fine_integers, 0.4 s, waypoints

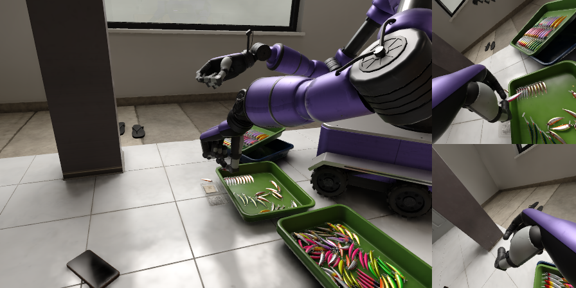R 905 110 373, 12 88 -47, 97 -20 -12, 15, tips 29 53 196, 30 112 198, 11 76 130, -17 71 115, -37 68 104. L 646 405 101, -1 1 -100, -89 45 1, 0, tips 29 -64 195, 32 -96 198, 11 -78 113, -17 -74 101, -38 -72 92. Camera 237 1314 625, 41 -83 -39, -89 -45 2
90512,10960,37265,-17527,-13327,-9420,1482,2911,5280,19577,2974,11177,19758,1079,7587,12954,-1703,7062,11549,-3709,6817,10447,64616,40533,10073,-16404,26770,256,0,2906,-6368,19532,3151,-9561,19767,1098,-7774,11252,-1745,-7359,10068,-3818,-7207,9156

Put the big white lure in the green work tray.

90517,10940,37283,-17535,-13328,-9421,1460,2918,5291,19575,2932,11085,19824,1031,7660,13038,-1711,7062,11567,-3665,6829,10374,57566,34988,10275,-13537,28428,252,3,3003,-6747,19428,3254,-9242,19661,1092,-7788,11308,-1762,-7391,10010,-3697,-7127,9207
